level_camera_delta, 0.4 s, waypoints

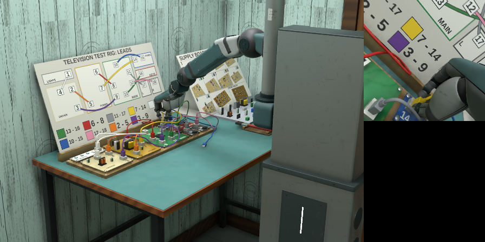R -77 645 2008, 0 99 13, -76 -8 65, 3, tips 15 33 124, 16 59 125, 7 44 65. Base. Camera 698, 0 31 95, 100 0 0

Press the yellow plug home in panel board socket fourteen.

R500502500500500501508t500494500i499507500m499499508 B500500500
